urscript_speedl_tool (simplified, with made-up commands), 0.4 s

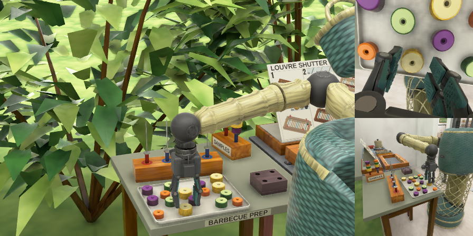R 17 836 1542, 0 100 0, 98 0 20, 50. Camera 891, 0 35 94, 100 1 0

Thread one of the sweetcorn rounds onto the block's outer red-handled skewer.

speedl(in_tool([-0.001, -0.004, 0.037, 0.00, 0.00, 0.00]), a=5)
rq_move(141)
